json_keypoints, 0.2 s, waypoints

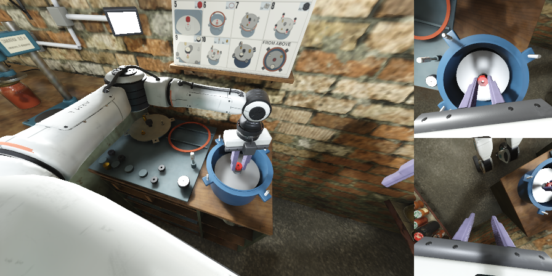R 421 -292 287, 0 0 -100, 51 86 0, 50. L 445 46 124, -1 0 -100, 49 -87 0, 28. Base. Head 25 46. Camera 143 33 564, 63 29 -72, 42 -91 0
{"right": {"points": [420.9, -291.8, 406.8, 403.3, -322.0, 286.9, 438.7, -261.9, 286.8]}, "left": {"points": [445.8, 46.9, 243.6, 456.6, 25.7, 123.6, 433.2, 67.3, 123.6]}, "base": [0.0, 0.0, 0.000], "head": [0.436, 0.805]}

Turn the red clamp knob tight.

{"right": {"points": [421.2, -291.0, 406.9, 403.9, -321.3, 286.9, 439.0, -261.1, 286.9]}, "left": {"points": [446.4, 48.5, 243.7, 447.0, 29.8, 123.9, 446.2, 65.7, 123.6]}, "base": [-0.4, -0.1, 0.000], "head": [0.436, 0.800]}
